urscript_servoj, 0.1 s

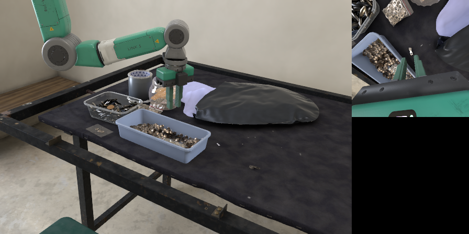R joints 51 2 10 106 0 -108 53, 196 -335 88, 0 1 -100, 92 -40 0, 21. Torso joints 272. Base. Camera -654 -861 528, 77 47 -44, 54 -84 4
servoj([0.8825, 0.0321, 0.1668, 1.8512, 0.0009, -1.8852, 0.9298])
rq_move(207)
set_torso([0.272])
set_base([0.000, 0.000, 0.0000])

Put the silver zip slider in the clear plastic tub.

servoj([0.8807, 0.0224, 0.1676, 1.8122, 0.0025, -1.8371, 0.9224])
